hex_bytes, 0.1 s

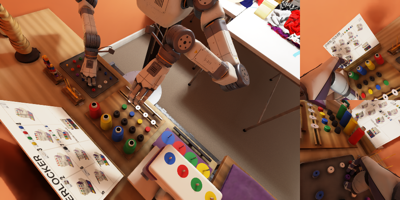R -160 770 540, 0 100 0, -4 0 -100, 27, tips 15 26 124, 24 68 125, 6 67 125, -10 40 67, -21 40 59. L 76 476 321, 0 100 0, 67 0 75, 96, tips 15 12 123, 21 -106 124, 4 -106 125, -13 -107 122, -28 -104 102. Base. Camera 1550, 19 85 50, 98 -22 0

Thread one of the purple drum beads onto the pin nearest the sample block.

803801811800800800B9A800800800800800800800800800800800800800800800800800800800800800000800800800800800800800800800800800800800800800800800800
